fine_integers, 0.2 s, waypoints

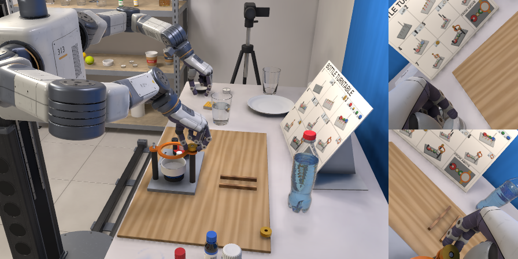R 492 -70 143, -2 5 -100, 97 22 -1, 19, tips 16 30 124, 25 63 126, 6 65 125, -10 42 56, -22 42 51. L 469 308 152, 0 0 -100, -99 14 0, 14, tips 15 -26 124, 15 -68 126, 6 -43 74, -9 -40 66, -21 -39 59. Camera 632 -1004 689, -13 88 -46, 99 14 0
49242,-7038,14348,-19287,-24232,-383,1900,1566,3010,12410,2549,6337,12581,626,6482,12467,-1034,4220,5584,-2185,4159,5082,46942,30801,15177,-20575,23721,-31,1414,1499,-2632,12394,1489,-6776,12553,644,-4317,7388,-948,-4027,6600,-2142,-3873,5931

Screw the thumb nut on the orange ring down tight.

49374,-7074,14348,-24882,-18567,-546,451,1843,5422,11442,2149,4737,11981,588,5384,12013,-1057,4247,5557,-2144,4156,5075,46957,30821,15264,-20572,23725,-44,1444,1509,-2703,12395,1472,-6749,12550,632,-4339,7332,-951,-4008,6573,-2125,-3873,5937
